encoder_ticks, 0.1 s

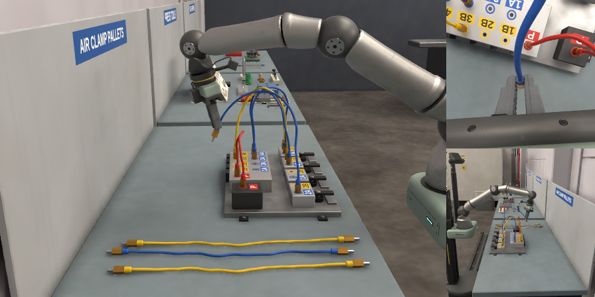R joints -2 51 -27 52 12 92 141, 652 -127 211, -23 -9 -97, -36 93 0, 10. Torso joints 487. Base. Camera 587 1189 552, 3 -95 -30, -100 -3 -2
2020,2629,1738,2640,2187,3093,3649,10,487,0,0,2048

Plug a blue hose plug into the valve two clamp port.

2043,2667,1714,2617,2129,3169,3605,0,487,0,0,2048
